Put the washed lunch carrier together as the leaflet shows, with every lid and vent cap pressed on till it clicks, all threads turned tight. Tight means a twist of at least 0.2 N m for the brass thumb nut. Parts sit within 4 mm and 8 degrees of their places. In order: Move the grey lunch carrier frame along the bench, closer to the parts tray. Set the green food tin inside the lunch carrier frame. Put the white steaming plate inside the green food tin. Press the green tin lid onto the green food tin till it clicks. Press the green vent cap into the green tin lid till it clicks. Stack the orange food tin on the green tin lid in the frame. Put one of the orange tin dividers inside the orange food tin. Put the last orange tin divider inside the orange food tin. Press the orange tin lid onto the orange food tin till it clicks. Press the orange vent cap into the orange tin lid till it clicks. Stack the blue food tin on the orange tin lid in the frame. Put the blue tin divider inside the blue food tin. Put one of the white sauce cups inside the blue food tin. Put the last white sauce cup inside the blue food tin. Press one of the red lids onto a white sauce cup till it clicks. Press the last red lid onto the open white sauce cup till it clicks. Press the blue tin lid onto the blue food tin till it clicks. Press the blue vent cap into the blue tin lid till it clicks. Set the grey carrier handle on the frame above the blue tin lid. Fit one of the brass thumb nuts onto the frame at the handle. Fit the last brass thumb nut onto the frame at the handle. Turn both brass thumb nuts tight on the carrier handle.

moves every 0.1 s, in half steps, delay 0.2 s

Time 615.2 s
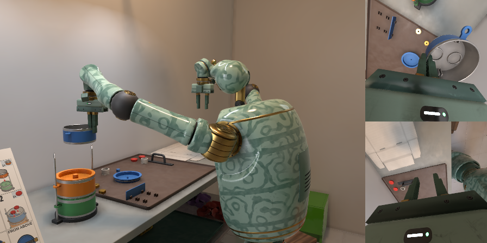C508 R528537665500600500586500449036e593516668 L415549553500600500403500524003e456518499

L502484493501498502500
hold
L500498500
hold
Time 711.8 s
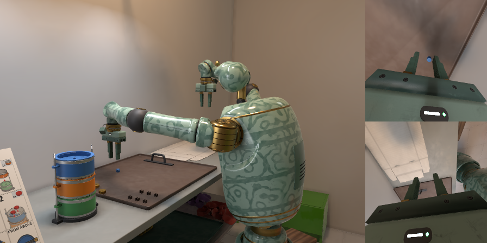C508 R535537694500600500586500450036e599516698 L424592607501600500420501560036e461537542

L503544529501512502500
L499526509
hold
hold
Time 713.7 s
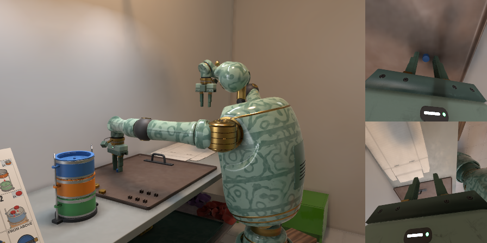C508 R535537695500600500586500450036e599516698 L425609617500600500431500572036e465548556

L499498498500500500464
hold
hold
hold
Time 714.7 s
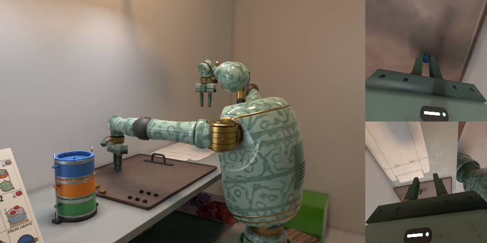C508 R535537695500600500586500450036e599516698 L425605615500600500431500572016e465547555

L490448403499466498500
L488452399499466498500
L490454399499466498500
L490454399499466498500
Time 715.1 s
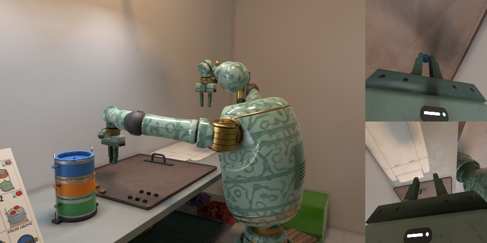C508 R535537694500600500586500450036e599516698 L423593598500600501418499557016e459539537

L488454399500466500500
L488454397500466500500
L489454397499466498500
L490454399497466499500
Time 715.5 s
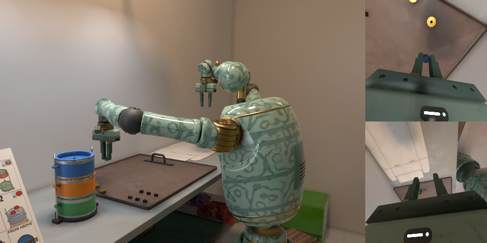C508 R535537694500600500586500450036e599516698 L420583576499600501406499534016e459534516

L488454399497466499500
L488454399499466498500
L488454397500466500500
L488454399498466501500
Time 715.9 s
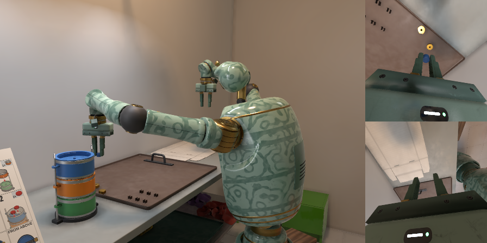C508 R535537694500600500586500450036e599516698 L418573554500600501400500509016e462530500

L488454399498466501500
L488454399497466499500
L490454397499466498500
L488454399500468500500
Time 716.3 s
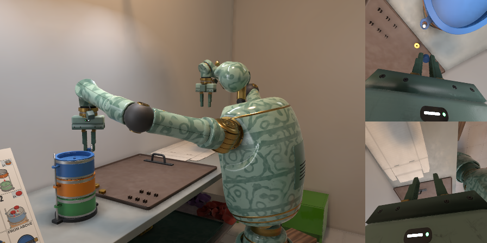C508 R535537694500600500586500450036e599516698 L415563532500600501401500483016e468527487

L490454403498468501500
L490458409498470501500
L492468430497476499500
L494480457497486499500
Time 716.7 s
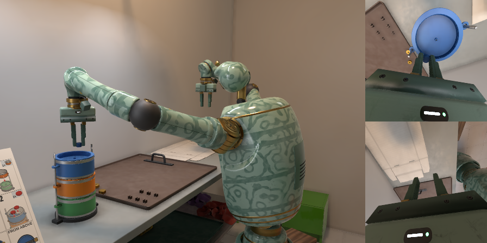C508 R535537694500600500586500450036e599516698 L413553511500600501408500460016e473524480

L496486474498492501500
L499490481498494501500
L500494489
hold
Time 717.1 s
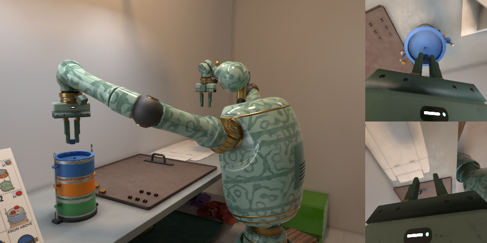C508 R535537695500600500586500450036e599516698 L412549502500600500413500451016e475522479

hold
hold
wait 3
L507520502503500501500
L512540504
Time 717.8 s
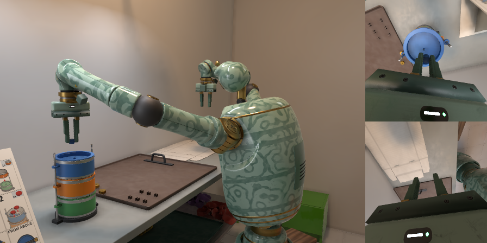C508 R535537694500600500586500450036e599516698 L411549501500600500413500450016e475521479

L508548503
L503540503
L503522501
L502506499
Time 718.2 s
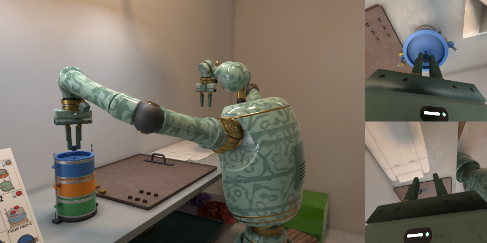C508 R535537694500600500586500450036e599516698 L413556502500600501413500450016e476526475

hold
hold
hold
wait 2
L499510498500502500500
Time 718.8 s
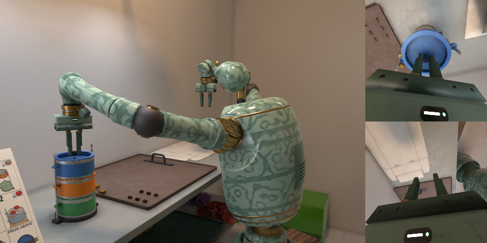C508 R535537694500600500586500450036e599516698 L413559502500600501413500450016e476528474

L499520498
L502522499
L502520499
L502520499
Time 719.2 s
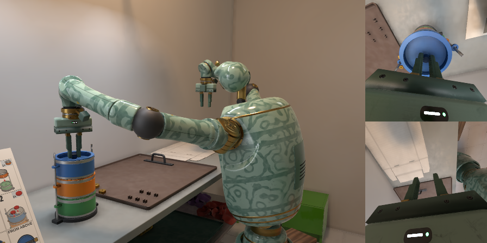C508 R535537694500600500586500450036e599516698 L413562502500600501413500451016e476529474

L501528497
L501530497501500497500
hold
hold
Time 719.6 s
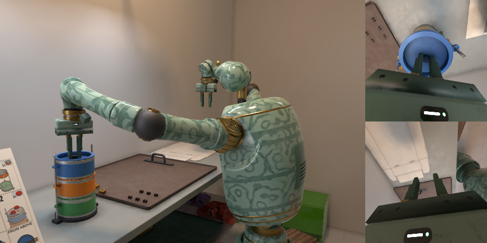C508 R536537695500600500586500450036e599516698 L413563502498600501413499451016e476531473

L499514498
L499504498500500496510
L501502497
hold
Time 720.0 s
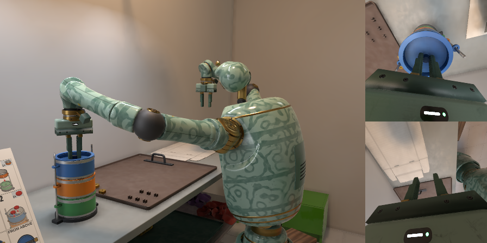C508 R535537695500600500586500450036e599516698 L413563502499600501413500451022e476531473

hold
hold
hold
hold
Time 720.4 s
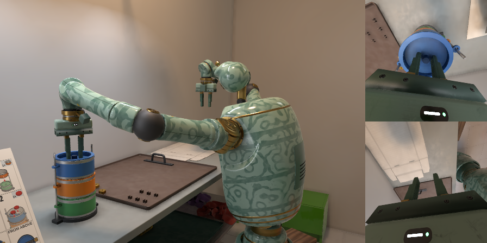C508 R535537694500600500586500450036e599516698 L413563502500600502413500451026e476531473

L500482500
L500466500
L503452501
L502446499
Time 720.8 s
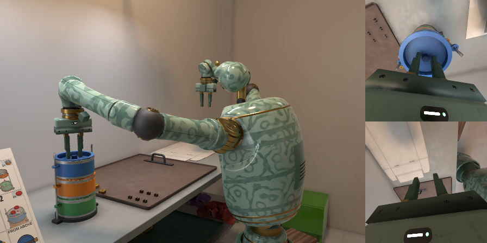C508 R535537694500600500586500450036e599516698 L413561502500600502413500451026e476530474

L500454500
L500468500
L502484499
L502494499
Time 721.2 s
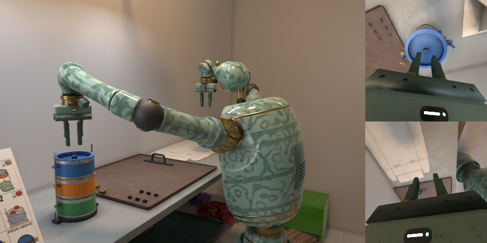C508 R535537694500600500586500450036e599516698 L413551502500600502413500451026e476524477

hold
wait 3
L500502500
hold
L502500499
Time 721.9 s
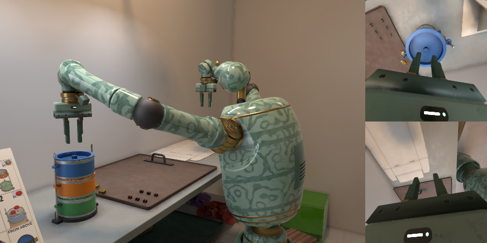C508 R535537694500600500586500450036e599516698 L413550502500600502413500451026e476523477

hold
hold
B500500499
B499501491
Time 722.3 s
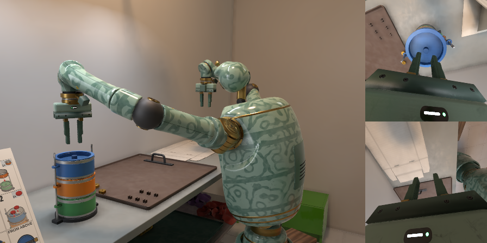C508 R535537694500600500586500450036e599516698 L413550502500600502413500451026e476523477

B496504476
B493507460
B491509447
B490510438
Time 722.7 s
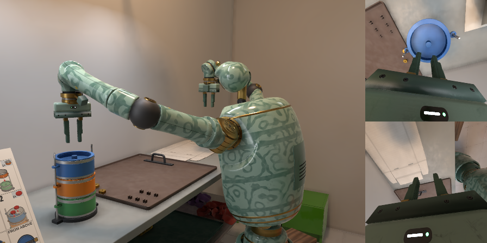C508 R542537696500600500584500445036e604516696 L410550509500600502410501456026e473523480

B490511434
B491511436
B491509442
B492507453
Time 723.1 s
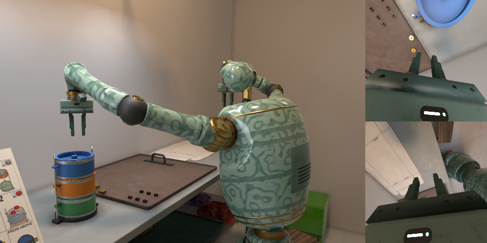C508 R570537696500600500572500430036e630516686 L405550538500600502404500473026e462523497

B495505467
B498503484
hold
hold
